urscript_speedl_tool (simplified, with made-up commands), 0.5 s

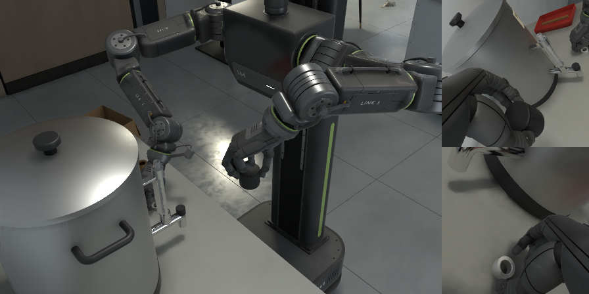R -216 851 920, 0 100 1, -52 0 -85, 22, tips 12 15 104, 13 64 105, 5 37 62, -8 34 55, -18 33 50. L 29 533 648, 0 100 0, 99 0 -12, 31, tips 13 -17 104, 20 -60 105, 5 -61 105, -9 -36 47, -18 -35 43. Base. Camera 875, -3 59 81, 100 4 0

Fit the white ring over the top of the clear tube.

right: speedl(in_tool([0.000, 0.000, 0.008, 0.00, 0.00, 0.00]), a=5)
right: rq_move(197)
right: set_thumb([0.000, 0.009, 0.000])
right: set_index([0.000, -0.006, 0.000])
right: set_middle([0.000, 0.000, 0.000])
right: set_ring([0.000, 0.000, 0.000])
right: set_little([0.000, 0.000, 0.000])
left: speedl(in_tool([0.000, 0.000, 0.000, 0.00, 0.00, 0.00]), a=5)
left: rq_move(204)
left: set_thumb([0.000, 0.000, 0.000])
left: set_index([0.000, 0.000, 0.000])
left: set_middle([0.000, 0.000, 0.000])
left: set_ring([0.000, 0.000, 0.000])
left: set_little([0.000, 0.000, 0.000])
set_base([0.000, 0.000, 0.000])
